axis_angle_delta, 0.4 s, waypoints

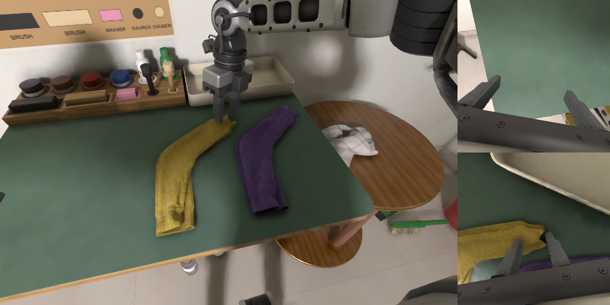R 536 -125 810, -6 9 -99, 53 -84 -10, 41. L 369 303 889, 23 -11 -97, -40 -91 1, 110. Base. Head -15 48. Camera 116 -20 1149, 65 -17 -74, -26 -97 0

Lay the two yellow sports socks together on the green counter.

right position: -0.3 0.5 -1.5
left position: 0.0 0.0 0.0; rotation: 0.95 -0.31 0.06 0.5
base: 0.0 0.0 0.0
